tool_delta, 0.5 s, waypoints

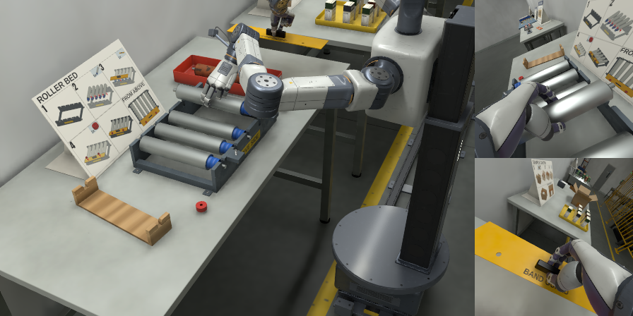R 102 888 1968, -18 98 10, 47 0 88, 9, tips 15 34 124, 25 58 125, 7 58 125, -10 43 56, -22 41 51. L -131 900 1509, -28 95 13, 47 2 88, 43, tips 16 -17 124, 24 -75 125, 7 -75 125, -10 -43 56, -22 -41 51. Base. Camera 1032, -3 60 80, 100 5 0

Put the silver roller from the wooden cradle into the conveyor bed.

R499500498500500500491t502516494i499494498m499491495r500500500l500500500 L498516503498499499485t507447476i497528491m498525489r500500500l500500500 B500500500
